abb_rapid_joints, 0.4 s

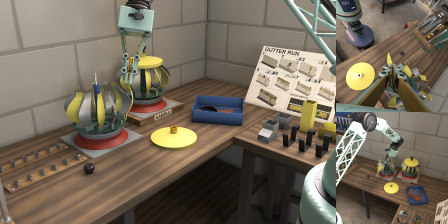R joints 14 44 85 21 70 18, 815 -81 1045, -20 40 -89, 70 69 16, 0. Torso joints 149. Base. Camera -42 624 1371, 64 -67 -38, -73 -69 -1
MoveAbsJ [14.3,44.3,85.0,21.3,70.0,18.4], vmax, fine, tool0;
g_MoveTo 0.0;
Set_torso [148.8];
Set_base [0.0,0.0,0.0];

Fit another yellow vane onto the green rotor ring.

MoveAbsJ [11.6,40.7,88.0,12.4,61.9,10.8], vmax, fine, tool0;
Set_base [0.1,0.0,0.0];
